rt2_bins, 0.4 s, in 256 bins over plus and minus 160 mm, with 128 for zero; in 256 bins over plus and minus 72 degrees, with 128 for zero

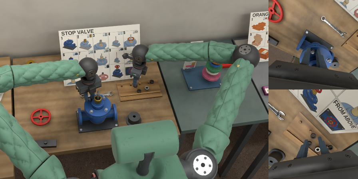R 736 -230 840, 0 1 -100, 80 -60 0, 33. L 619 53 926, -7 -1 -100, 24 -97 0, 20. Base. Camera -459 309 2437, 56 -25 -79, -29 -95 10

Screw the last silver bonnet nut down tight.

0 128 128 128 128 128 128 178 127 129 128 128 128 211 208 128 128 128
